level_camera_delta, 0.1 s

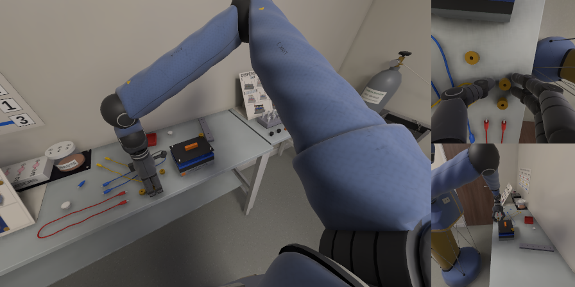R -259 568 379, 0 100 0, 50 0 -87, 32, tips 0 -28 176, 15 26 178, -15 27 178. Base. Camera 591, 0 66 75, 100 0 0

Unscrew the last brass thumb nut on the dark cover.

R500496500500500500501t500500500i500500499m500501500 B500500500
